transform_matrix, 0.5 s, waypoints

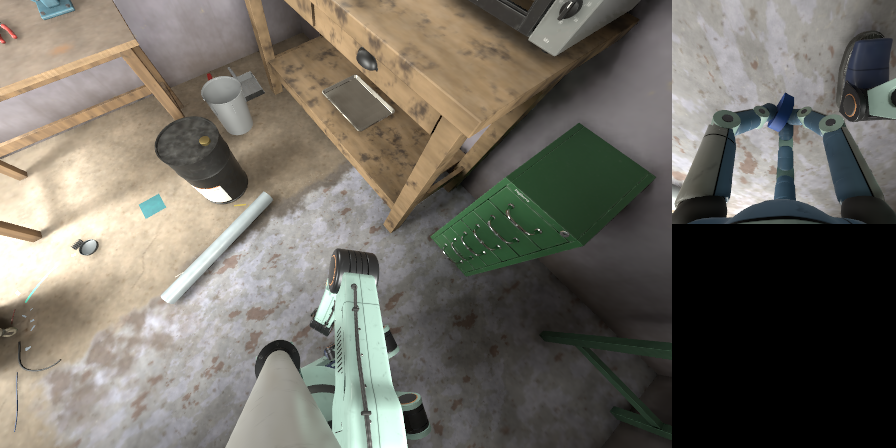R -8 250 147, 1 1 -100, -52 -86 -1, 7, tips 0 -17 146, 6 6 144, -6 7 144. Base. Head 69 69. Camera 43 262 1237, 13 34 -93, 93 -36 0
matrix: 0.857 -0.515 0.006 -0.008 -0.515 -0.857 0.012 0.250 -0.001 -0.013 -1.000 0.147; gripper: 0.007; thumb: 0.000 -0.017 0.146; index: 0.006 0.006 0.144; middle: -0.006 0.007 0.144
base: 0.000 0.000 0.000
head: 1.201 1.200

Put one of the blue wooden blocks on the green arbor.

matrix: 0.789 -0.615 0.006 0.013 -0.615 -0.789 0.005 0.312 0.002 -0.008 -1.000 0.206; gripper: 0.000; thumb: 0.000 -0.002 0.139; index: -0.007 -0.004 0.135; middle: 0.006 -0.004 0.135
